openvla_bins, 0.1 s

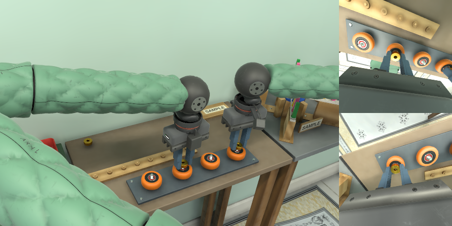R 196 88 956, -5 82 57, -92 19 -35, 24. L 36 128 884, -5 82 58, 85 -27 46, 24. Camera 667, 6 -82 -57

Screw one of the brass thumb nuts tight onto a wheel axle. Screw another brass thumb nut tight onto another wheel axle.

128 128 128 127 163 154 23 128 128 128 125 164 152 24
